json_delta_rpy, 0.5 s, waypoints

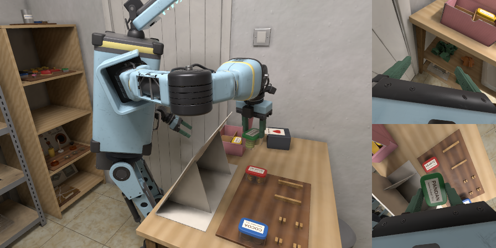R 418 -339 1058, 13 8 -99, 58 -82 0, 53. L 280 231 817, 79 -21 -57, -26 -97 0, 110. Base. Camera 66 -1059 1418, 14 91 -39, 99 -16 -3

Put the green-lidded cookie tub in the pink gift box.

{"right": {"position": {"x": 17.6, "y": 174.3, "z": 91.8}, "rotation": {"roll": 0.1, "pitch": 0.1, "yaw": 19.7}, "grip": 0.39}, "left": {"position": {"x": -0.1, "y": 0.0, "z": 0.0}, "rotation": {"roll": 0.1, "pitch": -0.1, "yaw": 0.0}}, "base": {"forward": 0.1, "left": 0.0, "turn_left": 0.0}}
